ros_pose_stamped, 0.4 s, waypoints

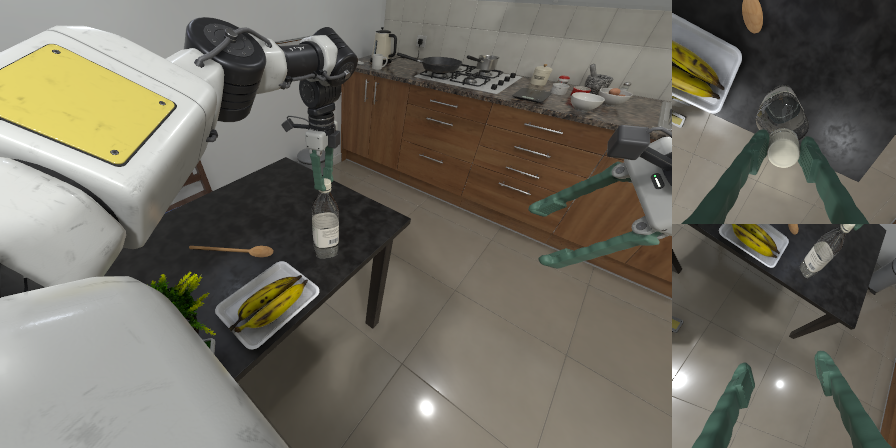R 618 36 442, 9 51 -86, 75 53 39, 70. L 673 562 281, 1 0 -100, 95 31 0, 34. Head 42 41. Camera 163 56 739, 56 51 -65, 67 -74 0
right_pose: {position: {x: 0.6178, y: 0.0356, z: 0.4415}, orientation: {x: -0.410, y: -0.872, z: -0.259, w: 0.073}}
right_gripper: {position: 0.0697}
left_pose: {position: {x: 0.6725, y: 0.5620, z: 0.2811}, orientation: {x: 0.588, y: 0.809, z: 0.000, w: 0.004}}
left_gripper: {position: 0.0343}
head: {pan: 0.734, tilt: 0.714}

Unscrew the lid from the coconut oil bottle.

right_pose: {position: {x: 0.6179, y: 0.0358, z: 0.4409}, orientation: {x: -0.410, y: -0.872, z: -0.258, w: 0.073}}
left_pose: {position: {x: 0.6727, y: 0.5628, z: 0.2923}, orientation: {x: 0.559, y: 0.829, z: 0.000, w: 0.004}}
left_gripper: {position: 0.0256}
